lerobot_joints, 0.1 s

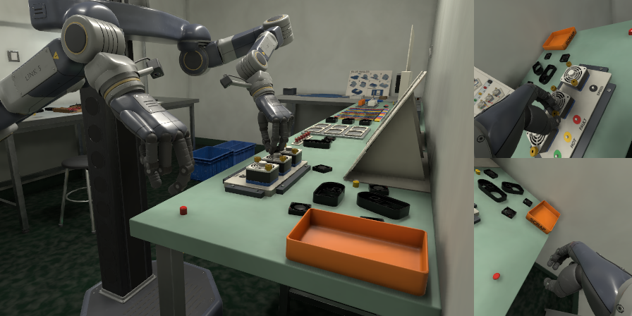R joints 87 66 -67 104 66 -80 7, 452 -414 99, -1 0 -100, 100 0 -1, 24, tips 15 28 125, 24 66 126, 7 66 126, -10 40 66, -21 39 59. L joints 23 108 -108 107 65 -49 71, 460 -4 69, 0 1 -100, -87 49 0, 7, tips 16 -37 124, 24 -58 125, 6 -59 125, -10 -41 57, -21 -40 52. Torso joints 477. Base. Camera 775 -791 267, -45 85 -26, 88 47 0
{"right_j1.pos": 87.0, "right_j2.pos": 66.4, "right_j3.pos": -67.4, "right_j4.pos": 103.9, "right_j5.pos": 65.6, "right_j6.pos": -79.6, "right_j7.pos": 7.0, "right_grip.pos": 25, "right_thumb_x.pos": 14.7, "right_thumb_y.pos": 27.5, "right_thumb_z.pos": 124.6, "right_index_x.pos": 23.8, "right_index_y.pos": 65.9, "right_index_z.pos": 125.7, "right_middle_x.pos": 6.7, "right_middle_y.pos": 66.4, "right_middle_z.pos": 125.5, "right_ring_x.pos": -9.5, "right_ring_y.pos": 39.8, "right_ring_z.pos": 65.8, "right_little_x.pos": -20.9, "right_little_y.pos": 39.3, "right_little_z.pos": 59.3, "left_j1.pos": 22.9, "left_j2.pos": 107.8, "left_j3.pos": -108.5, "left_j4.pos": 107.5, "left_j5.pos": 64.7, "left_j6.pos": -49.0, "left_j7.pos": 70.5, "left_grip.pos": 7, "left_thumb_x.pos": 15.8, "left_thumb_y.pos": -36.8, "left_thumb_z.pos": 123.9, "left_index_x.pos": 23.6, "left_index_y.pos": -58.2, "left_index_z.pos": 125.1, "left_middle_x.pos": 6.4, "left_middle_y.pos": -58.8, "left_middle_z.pos": 125.0, "left_ring_x.pos": -9.6, "left_ring_y.pos": -41.0, "left_ring_z.pos": 57.4, "left_little_x.pos": -21.1, "left_little_y.pos": -40.2, "left_little_z.pos": 52.2, "t1.pos": 477.4, "forward.pos": 0.0, "left.pos": 0.0, "turn_left.pos": 0.0}

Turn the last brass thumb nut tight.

{"right_j1.pos": 87.0, "right_j2.pos": 66.5, "right_j3.pos": -67.3, "right_j4.pos": 103.9, "right_j5.pos": 65.7, "right_j6.pos": -79.7, "right_j7.pos": 7.1, "right_grip.pos": 25, "right_thumb_x.pos": 14.5, "right_thumb_y.pos": 27.2, "right_thumb_z.pos": 124.8, "right_index_x.pos": 23.7, "right_index_y.pos": 65.9, "right_index_z.pos": 125.8, "right_middle_x.pos": 6.7, "right_middle_y.pos": 66.4, "right_middle_z.pos": 125.5, "right_ring_x.pos": -9.6, "right_ring_y.pos": 39.9, "right_ring_z.pos": 65.8, "right_little_x.pos": -21.0, "right_little_y.pos": 39.2, "right_little_z.pos": 59.0, "left_j1.pos": 26.7, "left_j2.pos": 108.8, "left_j3.pos": -109.9, "left_j4.pos": 104.9, "left_j5.pos": 77.4, "left_j6.pos": -36.1, "left_j7.pos": 43.9, "left_grip.pos": 0, "left_thumb_x.pos": 16.6, "left_thumb_y.pos": -48.7, "left_thumb_z.pos": 120.1, "left_index_x.pos": 22.6, "left_index_y.pos": -53.3, "left_index_z.pos": 123.6, "left_middle_x.pos": 6.2, "left_middle_y.pos": -54.4, "left_middle_z.pos": 123.2, "left_ring_x.pos": -9.7, "left_ring_y.pos": -41.5, "left_ring_z.pos": 56.7, "left_little_x.pos": -20.7, "left_little_y.pos": -40.3, "left_little_z.pos": 52.2, "t1.pos": 476.6, "forward.pos": -0.1, "left.pos": 0.1, "turn_left.pos": 0.0}
